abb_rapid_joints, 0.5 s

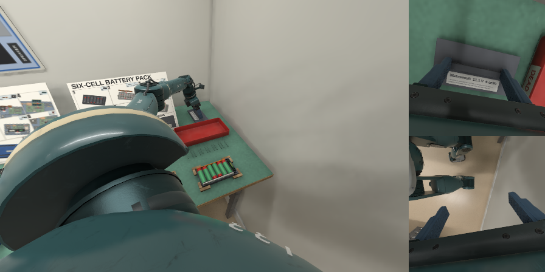R joints -8 147 34 143 -31 48 -46, 242 -137 233, -2 18 -98, 99 17 1, 110. L joints 69 66 -77 33 -76 67 -50, 483 672 28, 30 -6 -95, -22 -98 -1, 89. Torso joints 355. Base. Head 53 42. Camera 79 67 489, 44 59 -67, 80 -60 0
T_ROB_R: MoveAbsJ [-8.1,146.9,33.6,143.2,-30.9,48.4,-45.8], vmax, fine, tool0;
T_ROB_R: g_MoveTo 110.0;
T_ROB_L: MoveAbsJ [68.8,65.7,-76.9,33.0,-75.9,67.4,-50.1], vmax, fine, tool0;
T_ROB_L: g_MoveTo 89.1;
Set_torso [355.1];
Set_base [0.0,0.0,0.0];
Set_head [53.1,42.3];

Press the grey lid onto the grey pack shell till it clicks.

T_ROB_L: MoveAbsJ [74.4,69.0,-77.0,38.4,-79.8,71.9,-46.2], vmax, fine, tool0;
T_ROB_L: g_MoveTo 75.1;
Set_base [-0.2,-0.1,0.0];
Set_head [52.9,42.3];
